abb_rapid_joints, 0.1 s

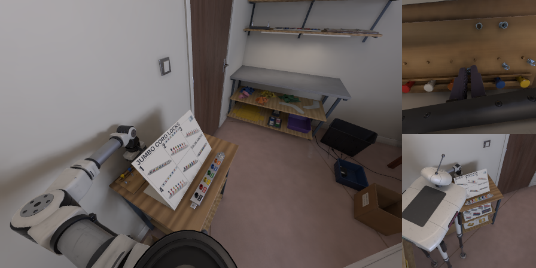R joints -60 85 98 82 93 82 101, 789 190 42, -1 -1 -100, -84 54 1, 8. Torso joints 676. Base. Camera 252 -21 674, 72 -19 -66, -25 -97 0
MoveAbsJ [-60.1,85.0,97.7,81.7,93.3,82.2,100.6], vmax, fine, tool0;
g_MoveTo 8.3;
Set_torso [675.6];
Set_base [0.0,0.0,0.0];

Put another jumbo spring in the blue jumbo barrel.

MoveAbsJ [-60.6,88.1,95.4,83.0,90.6,85.1,100.2], vmax, fine, tool0;
g_MoveTo 0.3;
Set_base [-0.1,-0.3,0.0];
